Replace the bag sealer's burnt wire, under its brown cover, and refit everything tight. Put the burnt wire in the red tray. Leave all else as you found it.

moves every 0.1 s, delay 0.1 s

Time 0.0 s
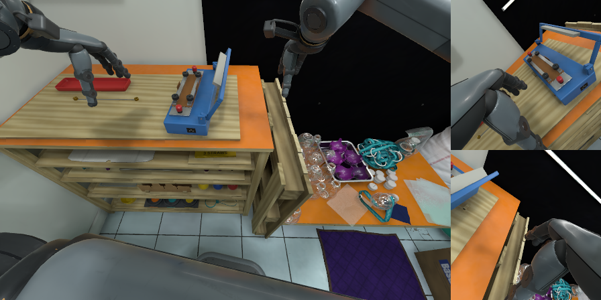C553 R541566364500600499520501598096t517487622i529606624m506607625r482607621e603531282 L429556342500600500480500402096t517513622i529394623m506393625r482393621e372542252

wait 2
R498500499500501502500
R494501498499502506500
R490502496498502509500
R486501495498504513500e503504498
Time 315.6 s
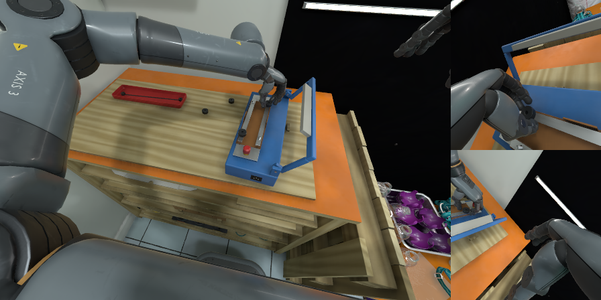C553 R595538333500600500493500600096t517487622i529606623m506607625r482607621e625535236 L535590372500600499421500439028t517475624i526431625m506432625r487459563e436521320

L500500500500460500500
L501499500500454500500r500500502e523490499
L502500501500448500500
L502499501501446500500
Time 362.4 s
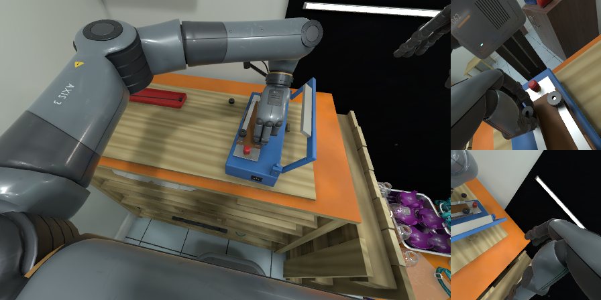C553 R595539333500600500493500600096t517487622i529606623m506607625r482607621e625536236 L523590334500600500521500598019t517472624i525436625m506437625r486457557e453532324

L499500500500478500500t500502500i500498500m500498500e483494500
L500500500500463500500t500504500i501494500m500494500r500501502
L499499500500452499500i500495500r500502506e458491497
L499500499500447499500t500501500i500498499m500497500r500503507
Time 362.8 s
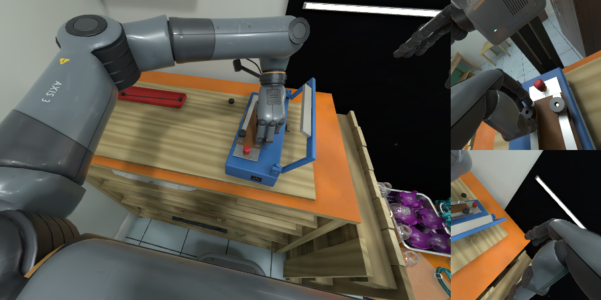C553 R595539333500600500493500600096t517487622i529606623m506607625r482607621e625536236 L523590334499600500480500598026t517475623i525432625m506433624r487458558e441529323

L499499499500446500500r500501506e453482488
L500499499500446500500i500501500r500500504
L500499499500447499500e465468479
L500500499500451499500r500500502
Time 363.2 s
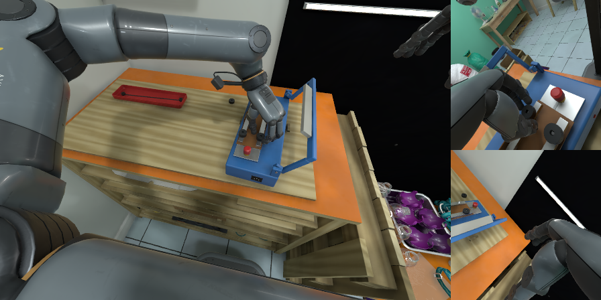C553 R595539333500600500493500600096t517487622i529606623m506607625r482607621e625536236 L523590334499600500415499553027t517475623i526431625m506431624r487460565e424519317

L500500499500458499500
L501500499500466499500e502461480
L501500499501470499500
L501499499501474500500
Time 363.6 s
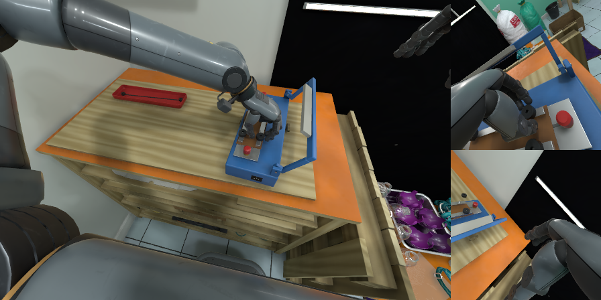C553 R595539333500600500493500600096t517487622i529606623m506607625r482607621e625536236 L523590334500600499400500501027t517475623i525431625m506431624r487460567e422507310

L500499499500481500500
L500499500500485500500
L499501499500486500500
L499501499500486500500
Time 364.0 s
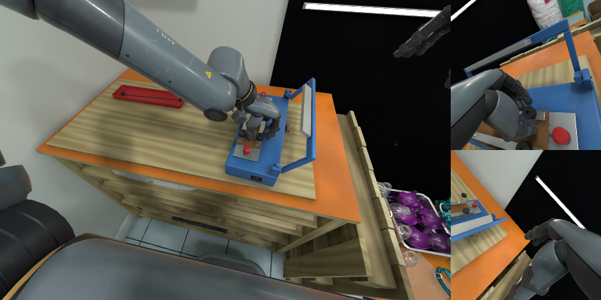C553 R595539333500600500493500600096t517487622i529606623m506607625r482607621e625536236 L523590334500600499405500469027t517475623i525431625m506431624r487460567e433490300

L499500501500486499500e477523514
L500499502500486499500e481522513
L500499500500486500500e488518510
L501500499500477500500e493517511
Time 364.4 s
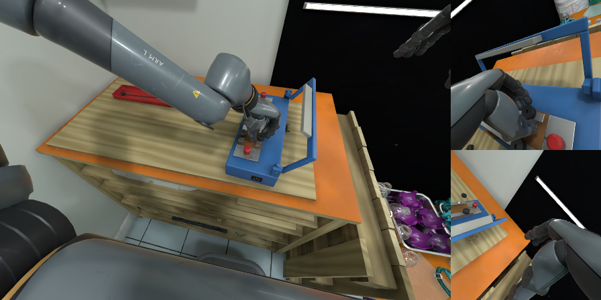C553 R595539333500600500493500600096t517487622i529606623m506607625r482607621e625535235 L523590333500600499413500450027t517475623i525431625m506431624r487460567e426496304

L501500500500461500500
L501500501500451500500
L501500500500446500500e542491505
L501500500500446500500
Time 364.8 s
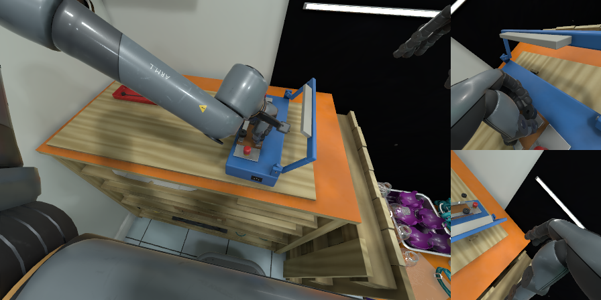C553 R595539333500600500493500600096t517487622i529606623m506607625r482607621e625536236 L523591334500600499451499413027t517475623i525431625m506431624r487460567e429501309

L502499500501445501500e554492500
L501500500500445501500
L500501500500446501500e550500496
L500501499500447501500e547500493
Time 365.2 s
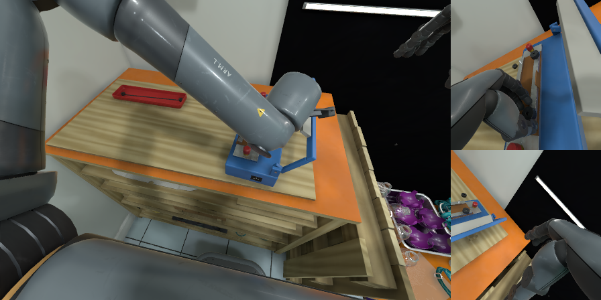C553 R595539333500600500493500600096t517487622i529606623m506607625r482607621e625536236 L523590334501600499540499408027t517475623i525431625m506431624r487460567e455498309

L500500499500451501500
L500500499499464501500
L500500499499484500500
L500500500500496500500
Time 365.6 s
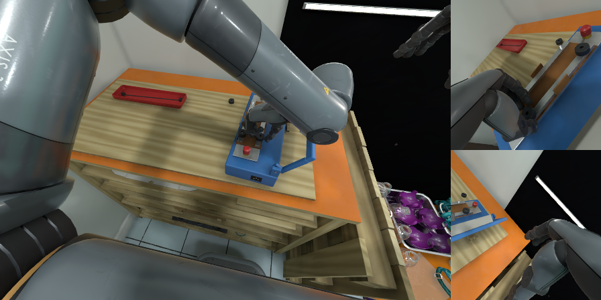C553 R595539333500600500493500600096t517487622i529606623m506607625r482607621e625536236 L523591334500600500586500448027t517475623i525431625m506431624r487460567e466501308

hold
hold
Lt500496500i500505500m500505500
hold
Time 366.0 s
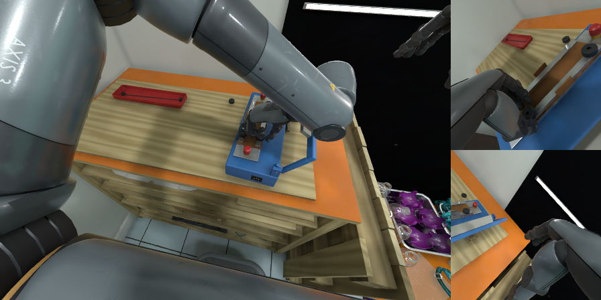C553 R595539333500600500493500600096t517487622i529606623m506607625r482607621e625536236 L523591334500600500586500449027t517475623i525432625m506432624r487460567e467501308

Lt500496500i499506500m500505500
Lt500499500i499506500m500505500
Lt500501500i499506500m500502500
Lt500496499i500502499
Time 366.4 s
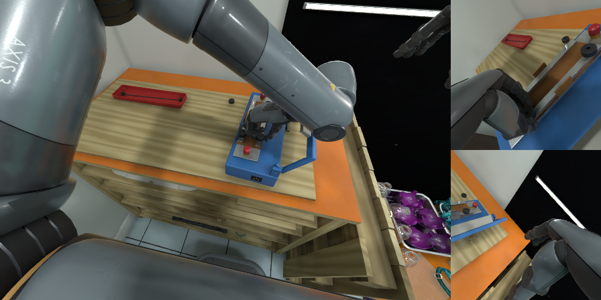C553 R595539333500600500493500600096t517487622i529606623m506607625r482607621e625536236 L523591334500600500586500449019t517473624i525438625m506437625r487460567e467501308

Lt501487497i500504498m500504498r500500497
Lt502480494i499507496m500507496
L500500499500510500500t502481494i499509497m500508496r500500497e496495497
L499500500500529500500t501481494i499510497m500509496r500500497
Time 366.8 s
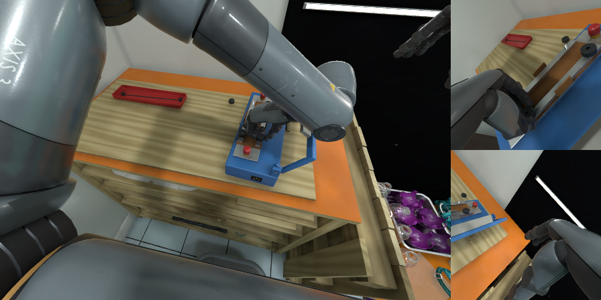C553 R595539333500600500493500600096t517487622i529606623m506607625r482607621e625535236 L523591334500600500583500444016t517470623i525438624m506437624r487460564e466500308

L499499500500543500500r500500497
L499499500500550500500r500500497e463489500
L499500500500553499500r500500497
L499500499500554499500e450498501
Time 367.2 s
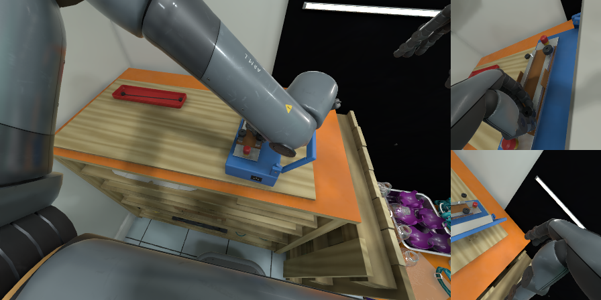C553 R595539333500600500493500600096t517487622i529606623m506607625r482607621e625536236 L524591334500600499526499403016t517470623i525439624m506438624r487460560e451496308

L498499499500555500500r500499497
L498500500500555500500e447509499
L498500500500554500500
L498499500499554500500r500499499e462508495
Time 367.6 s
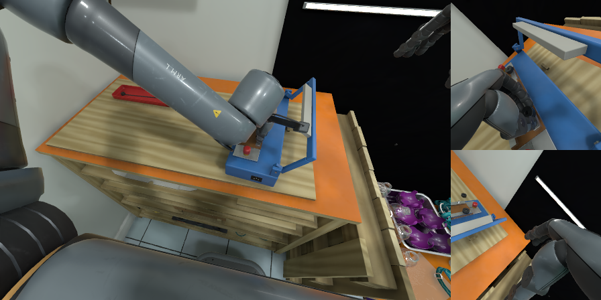C553 R595538333500600500493500600096t517487622i529606623m506607625r482607621e625535236 L524590333499600499446499416016t517470623i525438625m506438624r487459557e430499308

L498500500499546499500e479500493
L498500501500531499500
L498499501500520500500e506486491
L499500500499517500500e517479488
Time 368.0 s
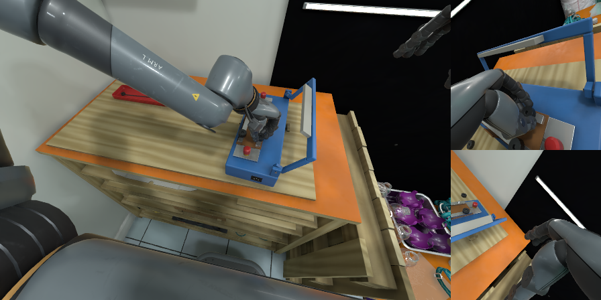C553 R595539333500600500493500600096t517487622i529606623m506607625r482607621e625536235 L523591333500600499412500452015t517470623i525438625m506437624r486458557e425499305

L499500502500516500500
L499499502501516500500e503499500
L499499502500517500500e483524515
L499500502499522500500e472543524
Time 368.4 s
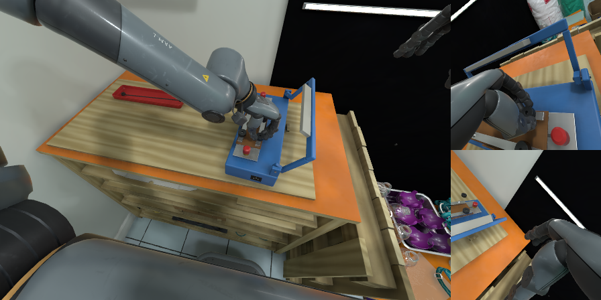C553 R595539333500600500493500600096t517487622i529606623m506607625r482607621e625536236 L523591334500600500402500478016t517470623i525438625m506437624r486458557e426497305

L499500502500527500500
L499499502500529500500
L499499501500534500500
L499500502500543500500e509539520
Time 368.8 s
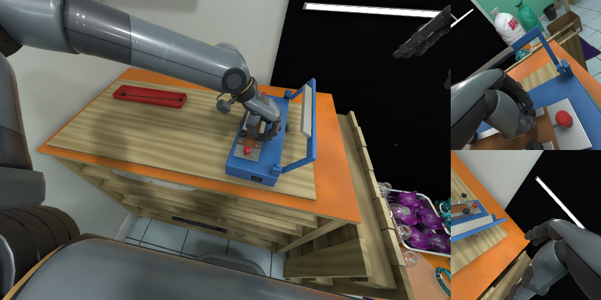C553 R595539333500600500493500600096t517487622i529606623m506607625r482607621e625536236 L523591334500600500403500523016t517470623i525438625m506437624r486458557e420516314

L499500502499550500500
L500499502499553501500e535529519
L500499502500554501500
L500499501500554500500e546516511
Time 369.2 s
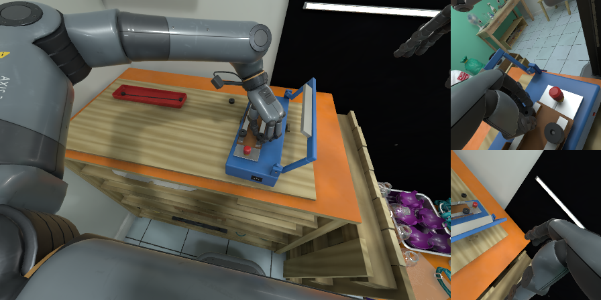C553 R595539333500600500493500600096t517487622i529606623m506607625r482607621e625535235 L523590334500600500439500579016t517470623i525438625m506437624r486458557e429526320

L500499501500553500500
L501499501500550501500e544508502
L501499501501539501500
L500499500501520501500
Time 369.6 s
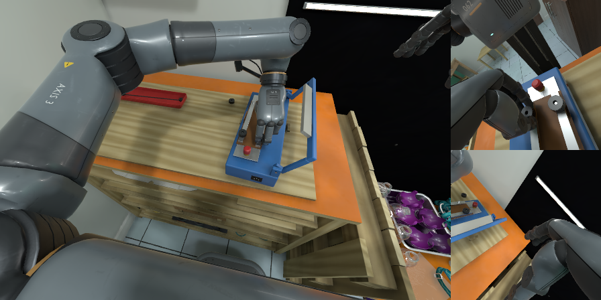C553 R595539333500600500493500600096t517487622i529606623m506607625r482607621e625536235 L523591334501600499511501599016t517470623i525438625m506437624r486458557e448532324

L500499500
L500499500500501501500
hold
hold
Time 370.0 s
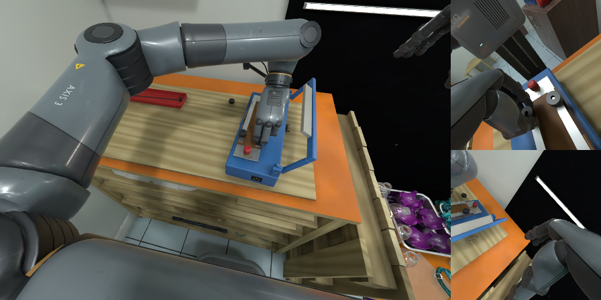C553 R595539333500600500493500600096t517487622i529606623m506607625r482607621e625536235 L523591334500600499522501598015t517470623i525438625m506437624r486458557e453533324

hold
Lt501485496i499509497m500508497
L500499500501499500500t500494499i500504499m500503499
L500499500501498500500t500501500i500499500m500499500
L500499500500495500500m500499500
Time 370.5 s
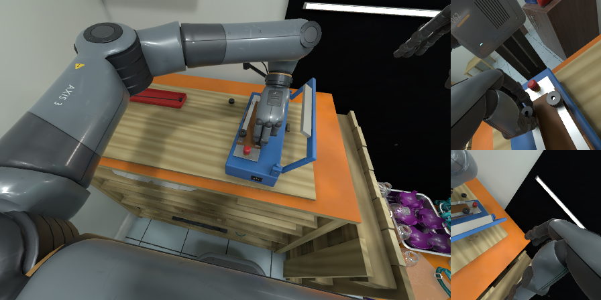C553 R595539333500600500493500600096t517487622i529606623m506607625r482607621e625536236 L523590334500600500520500598018t517471624i525437625m506436625r486458557e452533324

L500499500500481500500t500501500i500498500m500498500e486496500
L500500500500465500500t500502500i500498500m500498500
L499500500500454500500t500503500i500497500m500497500e461492498
L499500500500449499500t500502500i500497500
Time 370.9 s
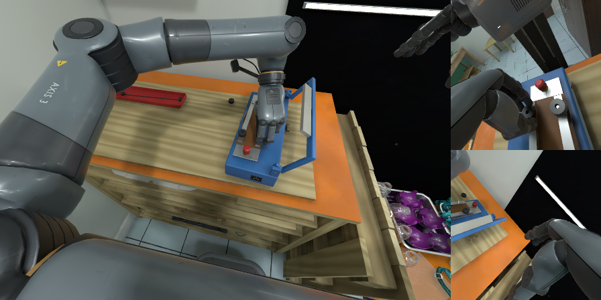C553 R595539333500600500493500600096t517487622i529606623m506607625r482607621e625536236 L523590334499600500473499596023t517473623i525434625m506434625r486458557e442531323

L500499499500447499500e453484489
L500500499500446499500i500498500r500501502
L500500499500447499500t500501500r500501505e463473481
L499500499500450500500m500499500r500501505
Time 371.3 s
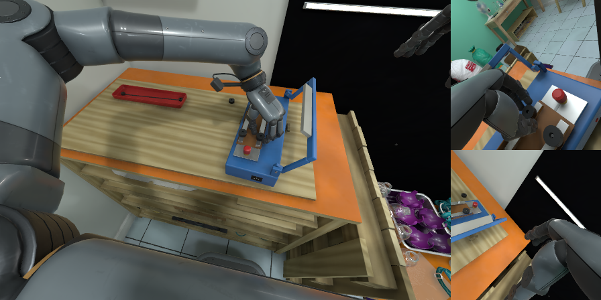C553 R595538333500600500493500600096t517487622i529606623m506607625r482607621e625535236 L523590334499600500412499548026t517474623i525432625m506432625r487459559e424522317

L499500499500458500500r500501506e486464480
L500500499500466499500r500501505
L501500500500471499500e506462482
L501500500500472500500r500500502
